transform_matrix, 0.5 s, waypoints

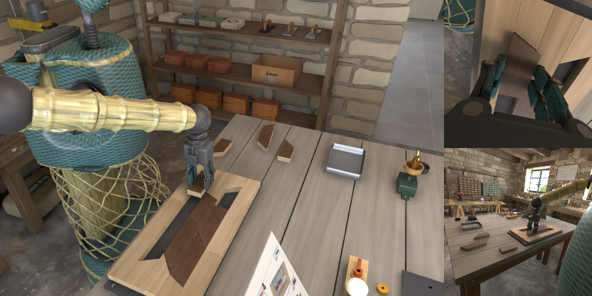R 536 -265 76, 0 0 -100, 99 -14 0, 48. Camera 841 -1050 800, -23 78 -58, 96 27 -1
matrix: 0.142 0.990 -0.002 0.536 0.990 -0.142 0.003 -0.265 0.003 -0.002 -1.000 0.076; gripper: 0.048

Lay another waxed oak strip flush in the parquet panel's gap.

matrix: 0.141 0.990 -0.002 0.536 0.990 -0.141 0.001 -0.265 0.001 -0.002 -1.000 0.075; gripper: 0.037
